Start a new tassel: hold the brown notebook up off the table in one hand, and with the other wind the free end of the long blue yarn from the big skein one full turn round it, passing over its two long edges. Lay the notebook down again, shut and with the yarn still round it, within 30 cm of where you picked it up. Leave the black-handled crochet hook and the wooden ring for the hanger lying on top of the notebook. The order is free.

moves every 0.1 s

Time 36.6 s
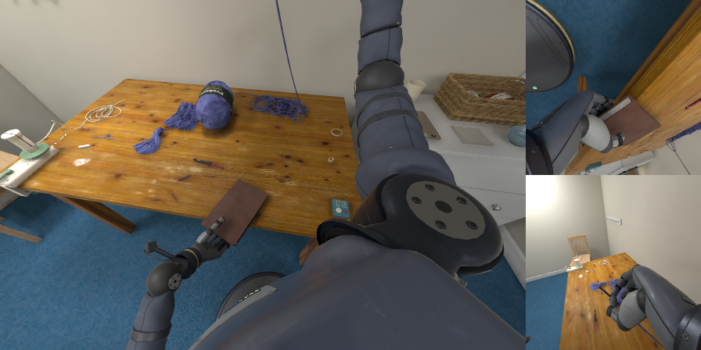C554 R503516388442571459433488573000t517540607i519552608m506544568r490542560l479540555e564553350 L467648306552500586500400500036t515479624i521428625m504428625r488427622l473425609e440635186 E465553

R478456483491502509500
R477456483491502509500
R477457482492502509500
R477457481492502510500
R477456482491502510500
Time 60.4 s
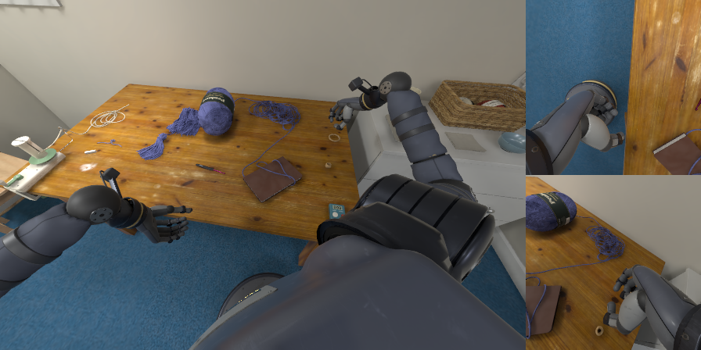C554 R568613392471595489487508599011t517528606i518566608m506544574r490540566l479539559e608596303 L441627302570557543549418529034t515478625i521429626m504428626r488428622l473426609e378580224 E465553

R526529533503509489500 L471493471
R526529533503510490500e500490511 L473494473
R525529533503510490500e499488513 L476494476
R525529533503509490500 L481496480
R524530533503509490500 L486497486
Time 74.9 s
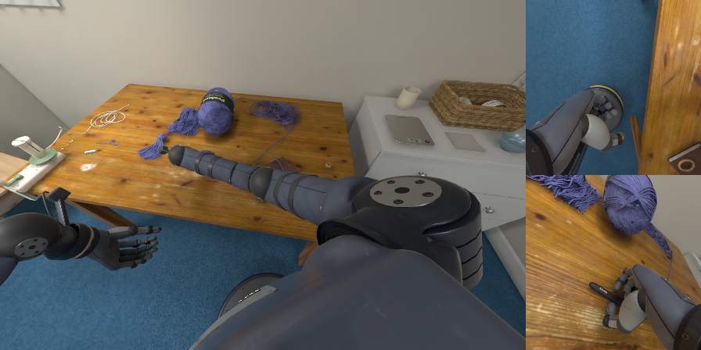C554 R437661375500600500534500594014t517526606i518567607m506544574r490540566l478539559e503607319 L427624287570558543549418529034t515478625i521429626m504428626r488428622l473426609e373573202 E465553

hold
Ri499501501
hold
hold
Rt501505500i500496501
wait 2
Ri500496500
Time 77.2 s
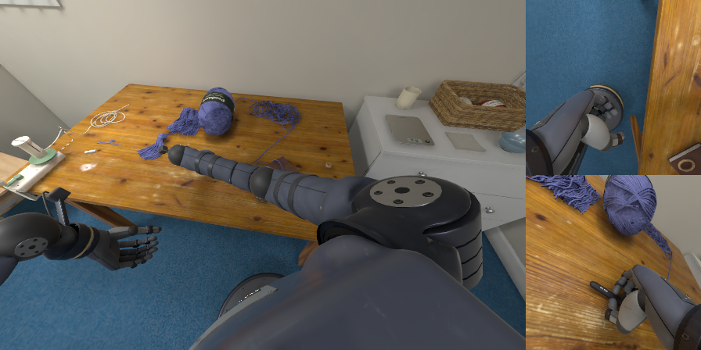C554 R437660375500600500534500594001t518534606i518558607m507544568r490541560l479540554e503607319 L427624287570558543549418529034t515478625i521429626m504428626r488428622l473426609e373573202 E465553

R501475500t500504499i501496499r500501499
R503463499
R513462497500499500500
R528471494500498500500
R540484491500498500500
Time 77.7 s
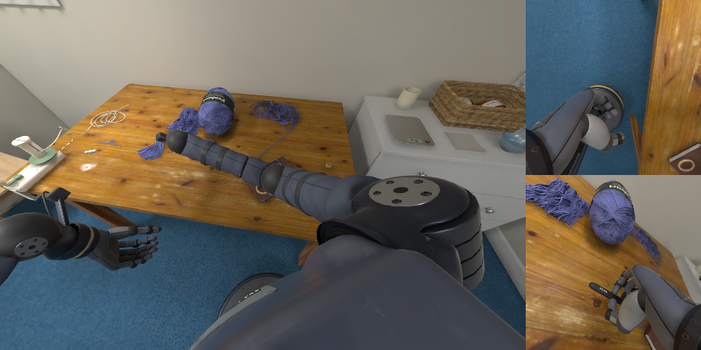C554 R445643374499600500532500595001t517534607i519557608m507544567r490542559l479540554e511608324 L427624287570557543549418529034t515478625i521429626m504428626r488428622l473426609e373573202 E465553

R546494490500498499500
R547499489499498499500e548515504
R547500489499497499500
R547500489
R548500489500498500500
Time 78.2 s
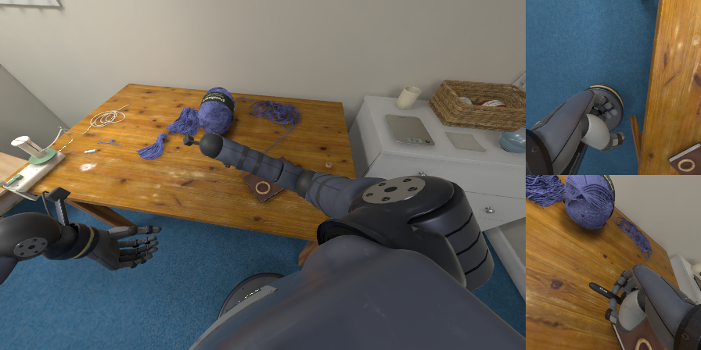C554 R470642368500600500528500596001t517534607i519557608m507544567r490542559l479540554e536616325 L427624287570557543549418529034t515478625i521429626m504428626r488428622l473426609e373573202 E465553

R548500490499497500500
R547500490499497499500
R546500490500498499500
R546500489500498500500e550494492
R543505490499498500500
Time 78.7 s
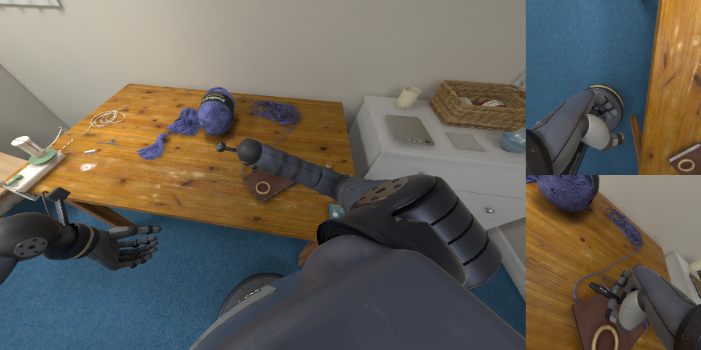C554 R496642363500600500523500597001t517534607i519557608m507544567r490542559l479540554e564617321 L427624287570557543549418529034t515478625i521429626m504428626r488428622l473426609e373573202 E465553

R538513492499498499500
R526521494
R512525497
R503524500500500500500
R500519500
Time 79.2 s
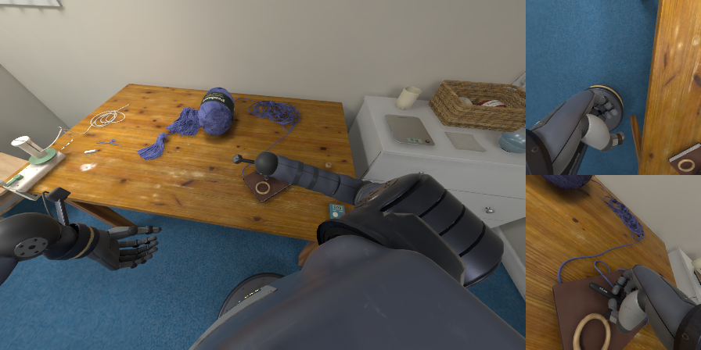C554 R506653361500600500522500598001t517534607i519557608m507544567r490542559l479540554e577616315 L427624287570558543549418530034t515478625i521429626m504428626r488428622l473426609e373573202 E465553

R500511500
hold
hold
hold
Ri500497498r500500501
Rt500500499i499501499m500500503r500500502l500500502
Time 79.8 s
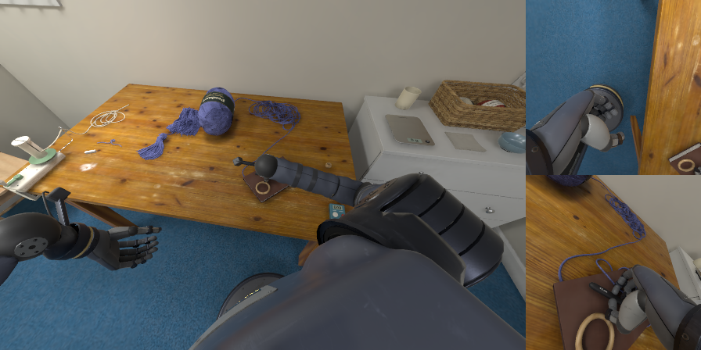C554 R505655361500600500522500598001t517534607i519557608m507544567r490541560l479540554e577617314 L427624287570558543549418529034t515478625i521429626m504428626r488428622l473426609e373573202 E465553

Rt500496500i499506499m500500506r500500504l500500503
R500499500t500494502i499508500m500500503l500500503
R500490500t500494501i499507500m500500502l500500503
R500478500t500496500m500500502r500500502
R502466500t500499499i500501500m500500503e500491511
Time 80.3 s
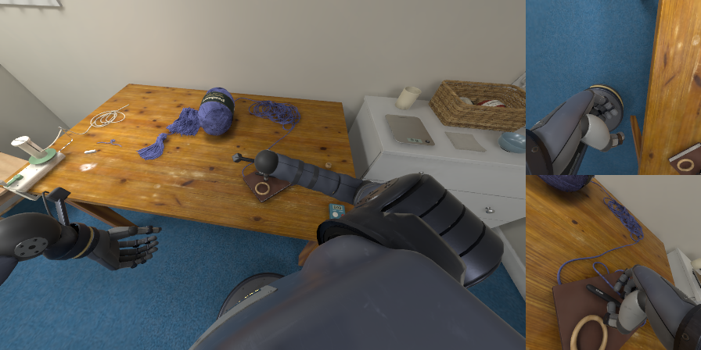C554 R506649361500600500522500598012t517528607i517566607m507543573r490541564l478540558e577616315 L427624287570558543549418529034t515478625i521429626m504428626r488428622l473426609e373573202 E465553

R506457500l500499501e503487514
R517456499r500499501
R527460498
R533465497r500499501
R534469497l501500500
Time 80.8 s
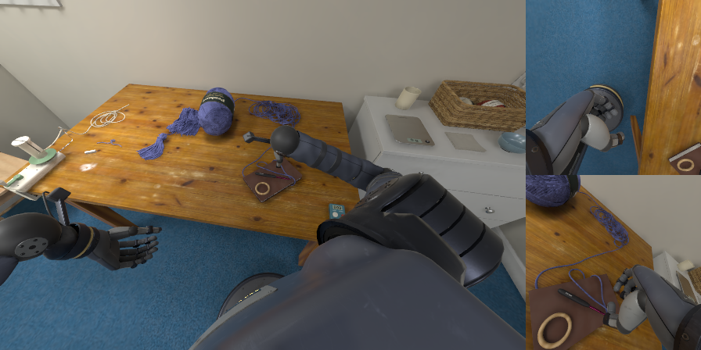C554 R518627360500600500522500598012t517528607i518566608m507543574r490540566l478539559e585607319 L427624287570557543549418529034t515478625i521429626m504428626r488428622l473426609e373573202 E465553

R531473498e531472498
R527477498e533463501
R521482499e530459503
R516487499e523462502
R509493500
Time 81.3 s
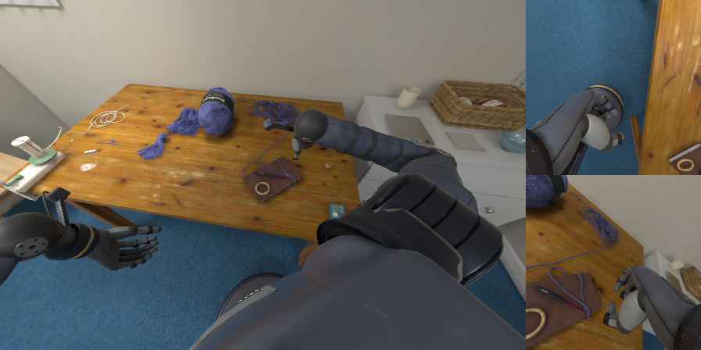C554 R530617359500600500522500598012t517528607i518566608m507543574r490540566l479539559e601588320 L427624287570558543549418529034t515478625i521429626m504428626r488428622l473426609e373573202 E465553

hold
R500500500
hold
hold
hold
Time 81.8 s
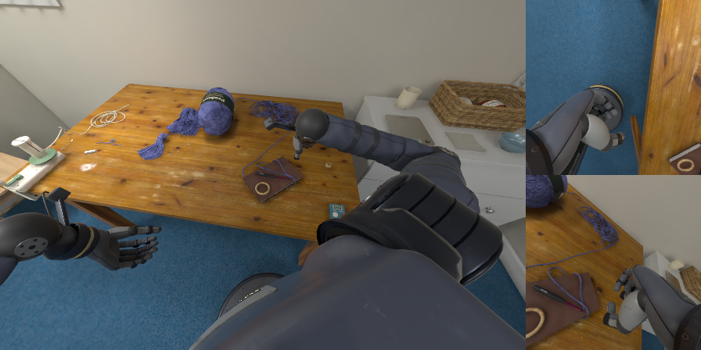C554 R530617359500600500522500598012t517528607i518566608m507543574r490540566l479539559e602587320 L427624287570558543549418530034t515478625i521429626m504428626r488428622l473426609e373573202 E465553

hold
hold
hold
hold
hold
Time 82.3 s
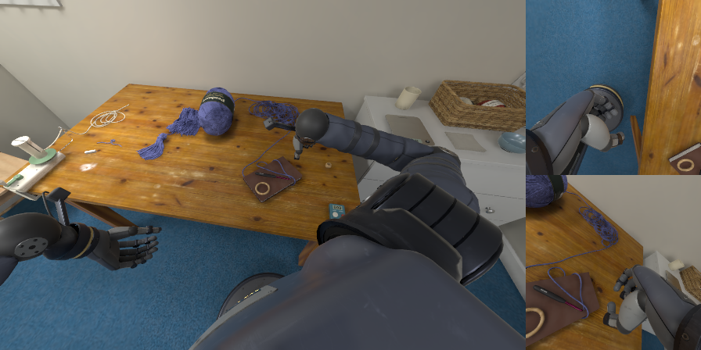C554 R530617359500600500522500598012t517528607i518566608m507543574r490540566l479539559e602587320 L427624287570558543549418530034t515478625i521429626m504428626r488428622l473426609e373573202 E465553

done
